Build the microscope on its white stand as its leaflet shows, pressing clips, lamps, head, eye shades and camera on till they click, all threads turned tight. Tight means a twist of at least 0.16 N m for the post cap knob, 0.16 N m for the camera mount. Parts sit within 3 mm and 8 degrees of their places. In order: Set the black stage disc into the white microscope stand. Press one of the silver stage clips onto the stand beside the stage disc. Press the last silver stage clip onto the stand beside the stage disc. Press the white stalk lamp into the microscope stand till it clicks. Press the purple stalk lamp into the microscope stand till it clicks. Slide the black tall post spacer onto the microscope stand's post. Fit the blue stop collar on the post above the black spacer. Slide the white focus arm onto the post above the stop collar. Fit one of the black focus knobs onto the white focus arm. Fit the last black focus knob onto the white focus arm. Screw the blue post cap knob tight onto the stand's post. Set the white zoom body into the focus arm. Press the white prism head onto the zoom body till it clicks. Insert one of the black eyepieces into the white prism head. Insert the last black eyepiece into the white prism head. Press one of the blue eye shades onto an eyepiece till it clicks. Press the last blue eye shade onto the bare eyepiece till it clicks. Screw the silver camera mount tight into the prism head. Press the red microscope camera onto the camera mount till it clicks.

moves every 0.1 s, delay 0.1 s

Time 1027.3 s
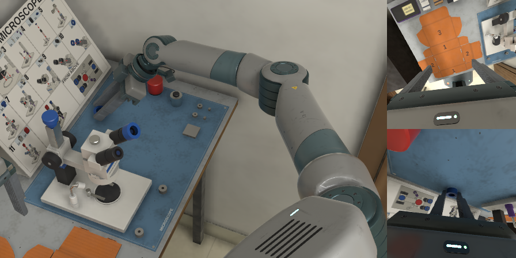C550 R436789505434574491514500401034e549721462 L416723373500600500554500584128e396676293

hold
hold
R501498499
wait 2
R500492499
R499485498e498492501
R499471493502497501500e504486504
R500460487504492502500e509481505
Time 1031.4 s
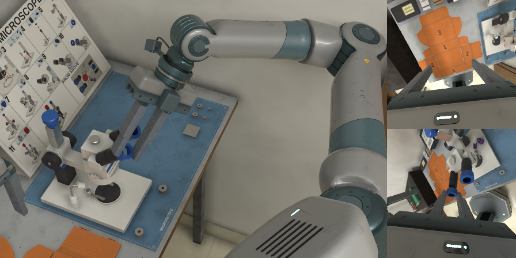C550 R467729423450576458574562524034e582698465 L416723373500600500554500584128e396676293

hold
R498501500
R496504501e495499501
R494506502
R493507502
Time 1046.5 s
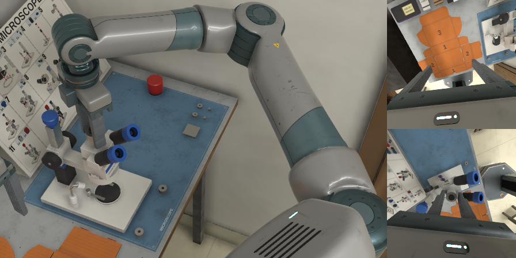C550 R449736441499600501560501420041e531684462 L416723373500600500554500584128e396676293

R501498499501454500500e497499499
R500499499501436500500
R500499498501430500500
R500499498501429499500
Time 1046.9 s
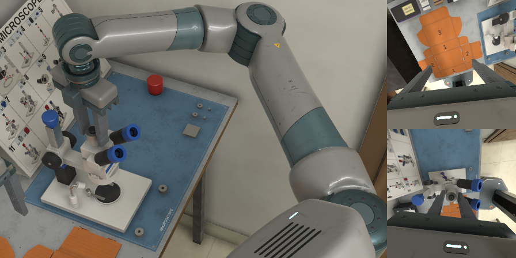C550 R449736441499600501590501457041e531684462 L416723373500600500554500584128e396677293

R501499498501428499500
R501499499501428499500e496501499
R501499499501427499500
R500499499501427500500
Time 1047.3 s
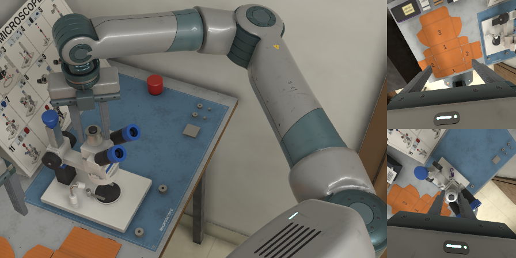C550 R449736441499600501593501537041e531685462 L416723373500600500554500584128e396676293

R500499498501428500500
R500499498501428499500
R500499498501428499500e496502499
R500499498501427499500
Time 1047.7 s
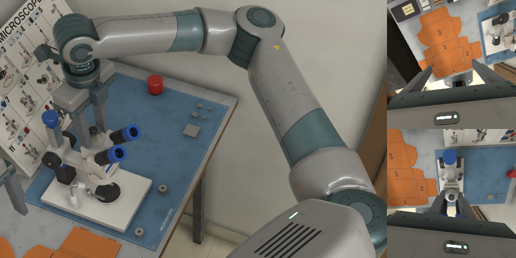C550 R449736441499600501536500593041e530687462 L416723373500600500554500584128e396676293

R501499499501428499500
R501499499501428500500
R501499499501428500500e497500499
R501498499501427500500
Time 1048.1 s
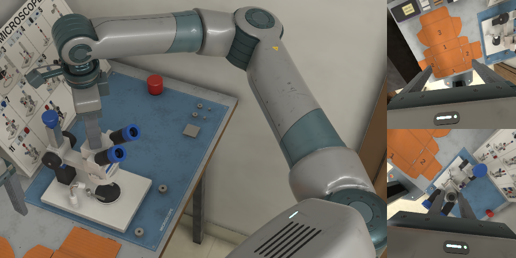C550 R449736441499600500456499590041e531687462 L416723373500600500554500584128e396676293

R501498499501427500500
R500498498501428499500
R500499498501428499500
R500499498501428500500e496501499
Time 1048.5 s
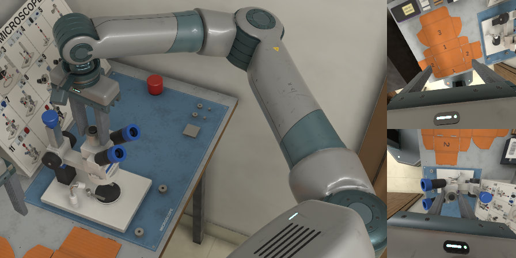C550 R449736441499600500404499528041e530688462 L416723373500600500554500584128e396677293

R500499499501427500500
R501499499501428500500
R501499499501428500500
R501499498501428500500
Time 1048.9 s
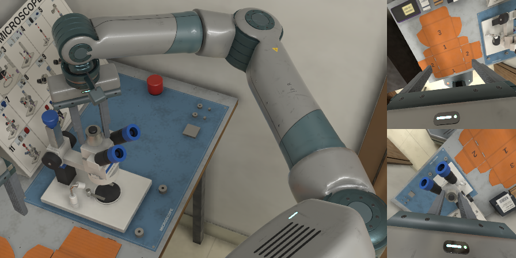C550 R449736441499600500414499449041e530688462 L416723373500600500554500584128e396676293

R500499498501427500500e496502499
R500499498501427499500
R500499499501431499500
R501499499501451500500
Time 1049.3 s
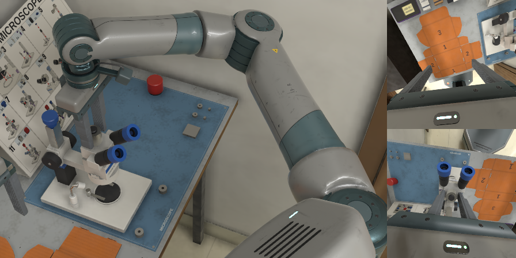C550 R449736441499600501480500402041e530689462 L416723373500600500554500584128e396676293

R501499499500473500500
hold
R500499498500497500481
hold
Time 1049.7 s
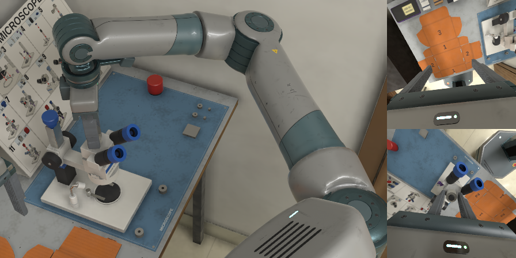C550 R449736441499600500513500401041e530689462 L416723373500600500554500584128e396676293

hold
hold
R500499498500504500500
R500499498500523500500e498496499
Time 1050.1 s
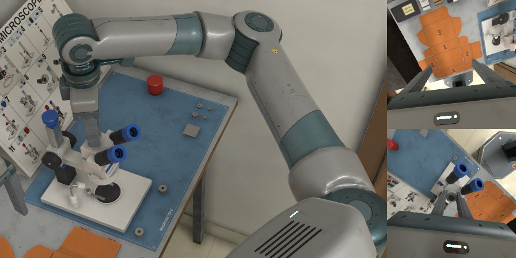C550 R449736441499600500512501401030e530689462 L416723373500600500554500584128e396676293

R500499498500545500500
R500499499500562501500
R500499499499570501500
R500499499499572501500
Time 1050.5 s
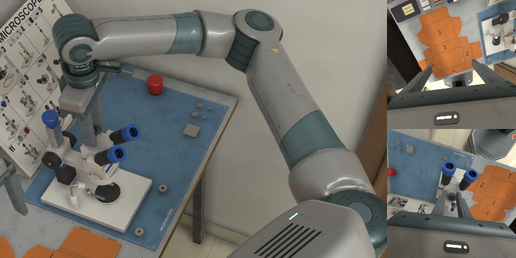C550 R449736441499600500455500410030e530688462 L416723373500600500554500584128e396677293

R500499499500572500500e497497499
R500498499500572500500
R500498499500572500500
R501498499500573500500
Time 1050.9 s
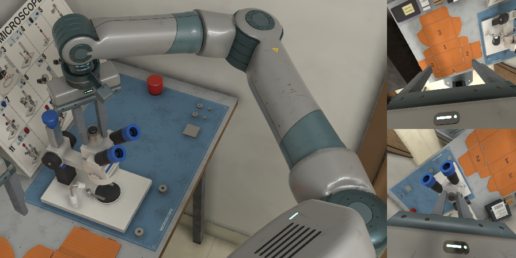C550 R449736441499600500404499472030e530688462 L416723373500600500554500584128e396677293

R501498499500573500500
R501498499499573500500e497497499
R501498499499572500500
R501498499499572500500
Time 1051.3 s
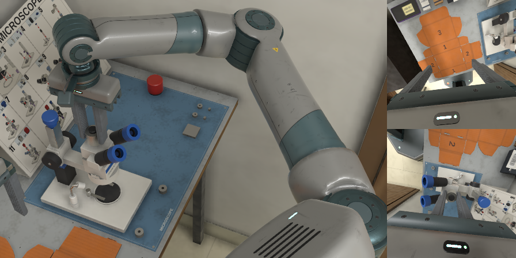C550 R449736441498600500414498551030e531687462 L416723373500600500554500584128e396677293

R501498498499572500500
R501498498499573500500e497498499
R501498498499573500500
R501498498499573500500
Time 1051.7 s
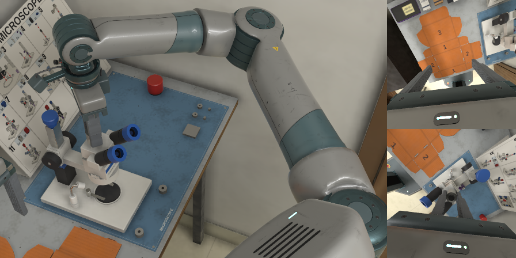C550 R449736441498600501480499598030e531687462 L415723373500600500554500584128e396676293

R501498498499572500500
R501498498499572500500e497498499
R501498498499572500500
R501498498499573500500
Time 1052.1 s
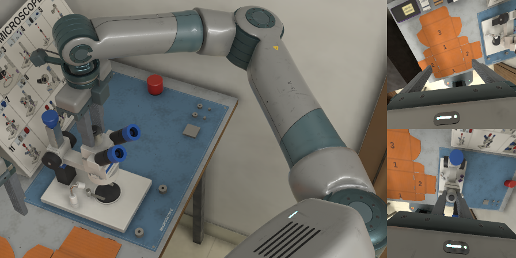C550 R449736441499600501558500582030e531686462 L416723373500600500554500584128e396676293

R501498498499573500500e497498499
R501498498499573501500
R501498498499572501500e497497499
R501498498499572501500
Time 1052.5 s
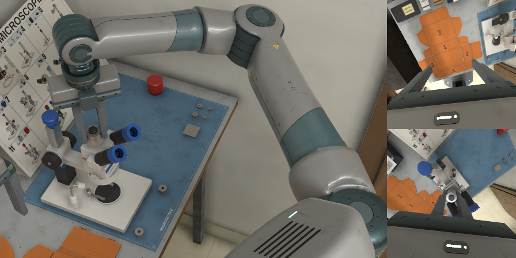C550 R449737441499600501599501512030e531685462 L416723373500600500554500584128e396676293

R501498498499572500500e498495499
R500498498499573501500
R500498498499569501500
R500498498499550501500
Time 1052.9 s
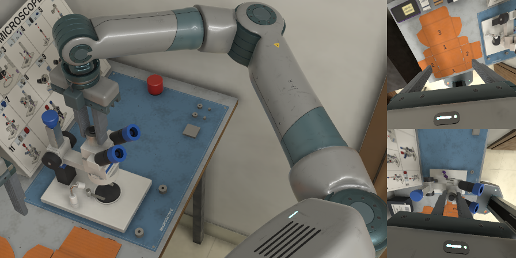C550 R449737441499600501577501436030e531684462 L416723373500600500554500584128e396676293

R500498498500527500500
R500498498500510500500
hold
hold
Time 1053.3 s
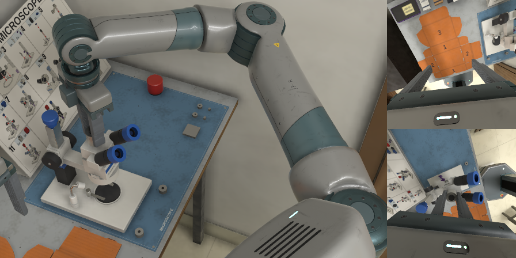C550 R449737441499600501560501420030e531684462 L416723373500600500554500584128e396676293

hold
R500498498500500500511
hold
hold
R501499499
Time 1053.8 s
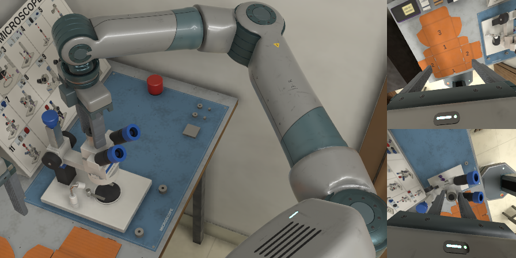C550 R449736441499600500560501420041e531684462 L416723373500600500554500584128e396676293

R501499499500488500500
R501499499501466500500
R501499499501445500500e499502500
R501499499501433500500
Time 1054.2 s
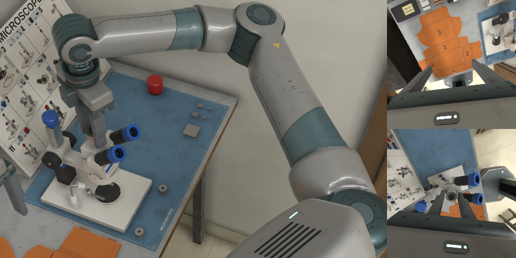C550 R449736441499600501575501434041e531685462 L416723373500600500554500584128e396676293

R501498499501429499500
R500499498501428499500
R500499498501428499500e497501499
R500499498501428499500
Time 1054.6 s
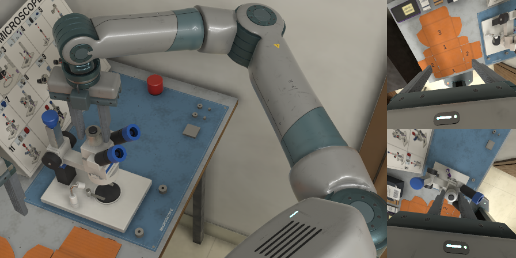C550 R449736441499600501600501507041e531685462 L416723373500600500554500584128e396676293

R500498498501428500500
R501498498501428499500
R501499499501428499500
R501499499501427499500e496502499
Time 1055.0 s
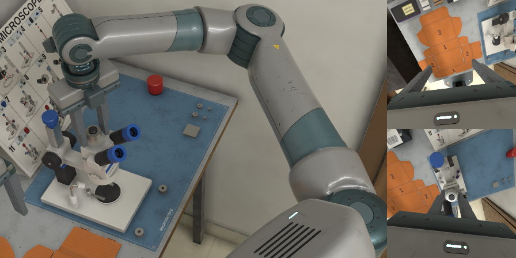C550 R449736441499600501563500578041e531686462 L416723373500600500554500584128e396676293

R500499499501427499500
R500499498501427500500
R500499498501428500500
R501499498501428500500e497501499
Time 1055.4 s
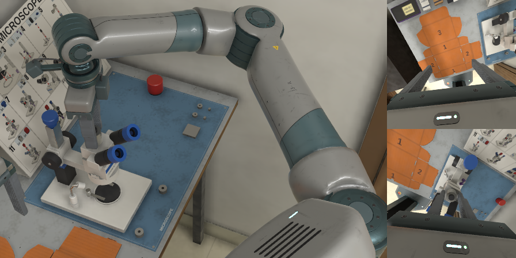C550 R449736441499600501485499599041e531687462 L416723373500600500554500584128e396676293

R501499499501428499500
R501498499501428499500
R500498499501428499500
R500499499501428500500
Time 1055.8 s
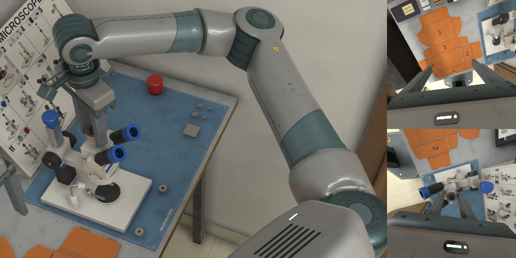C550 R449736441499600500417499556041e530687462 L416723373500600500554500584128e396677293

R500499498501427500500e499502500
R501499498501427500500
R501499498501427500500
R501500499501428499500
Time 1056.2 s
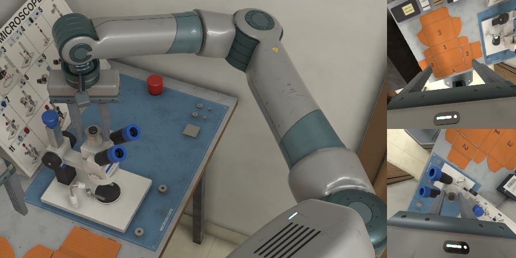C550 R449736441499600501403499477041e530688462 L416723373500600500554500584128e396676293

R500499499501428499500e497500499
R500498499501428500500
R500498499501428500500
R501499498501428500500
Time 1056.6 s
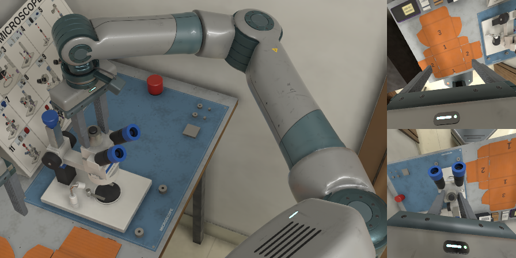C550 R449736441499600501451500413041e530688462 L415723373500600500554500584128e396677293

R500499498501440499500
R500499498500461500500
R500498499500482500500
hold
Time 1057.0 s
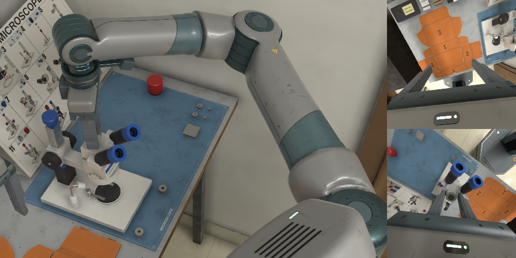C550 R449736441499600501511501401041e530689462 L416723373500600500554500584128e396677293

R501499499500499500481
hold
hold
hold
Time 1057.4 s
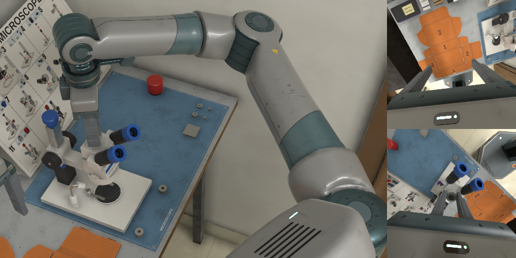C550 R449736441499600500513500401031e530689462 L416723373500600500554500584128e396677293

R501499498500513500500
R501499498500534500500e497496499
R501499498500555500500
R501499498500567500500
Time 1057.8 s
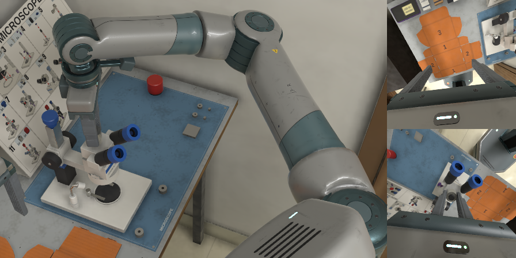C550 R449736441499600500484500401031e530688462 L416723373500600500554500584128e396676293

R501499498499571500500
R501499499499572500500
R501499499499572500500e497498499
R501499498499572500500
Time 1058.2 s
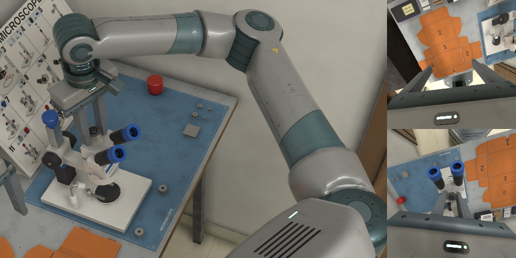C550 R449736441499600500417499444031e530688462 L416723373500600500554500584128e396676293

R501499498499572500500
R501499498499573500500
R501499498499573500500e497497499
R501499498499573500500
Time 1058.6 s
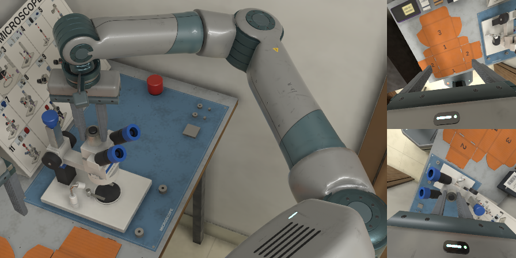C550 R449736441498600501403498523031e531688462 L415723373500600500554500584128e396677293

R501499498499572500500
R501499498499572500500
R501499498499572500500
R501499498499573500500e497498499
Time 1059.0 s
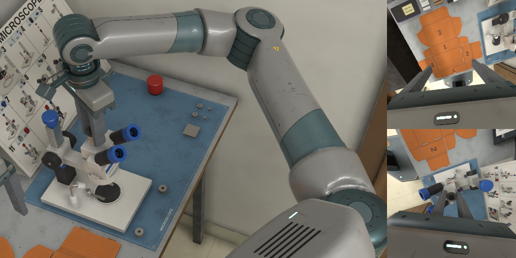C550 R449736441498600501451499587031e531687462 L416723373500600500554500584128e396676293

R501499498499573500500
R501498498499572500500
R501498498499572500500
R501498498499572500500e498496499
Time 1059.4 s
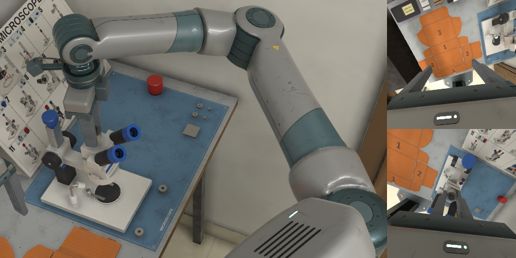C550 R449736441499600501530500595031e531687462 L416723373500600500554500584128e396676293

R501499498499573500500
R501498498499573500500
R501498498499573501500
R501498498499572501500
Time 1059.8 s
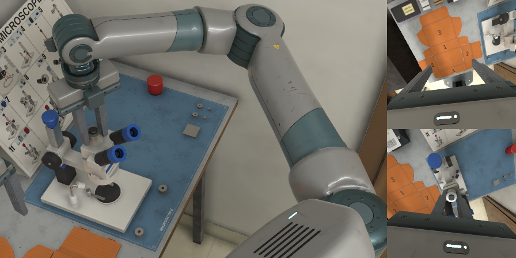C550 R449736441499600501591501542031e531685462 L416723373500600500554500584128e396677293

R501498498499572501500e497496499
R500498498499572500500
R500498498499573500500
R500498498499573500500
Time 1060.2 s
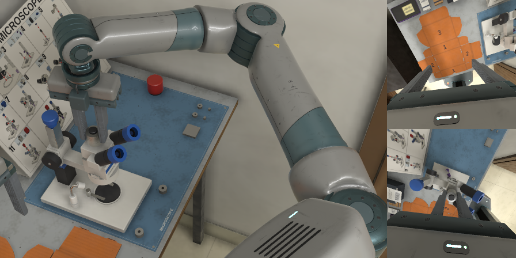C550 R449736441499600501592501462031e531684462 L416723373500600500554500584128e396676293

R501498499499560501500
R501498499500538501500
hold
R501498498500506500500
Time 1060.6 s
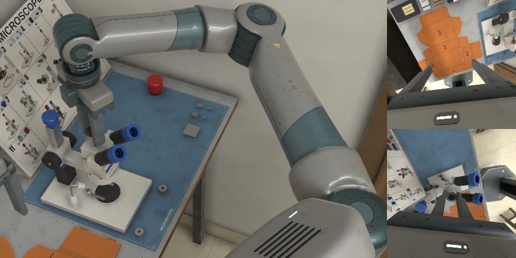C550 R449736441499600501561501420031e531685462 L416723373500600500554500584128e396676293

hold
hold
R500498498500500500510
hold
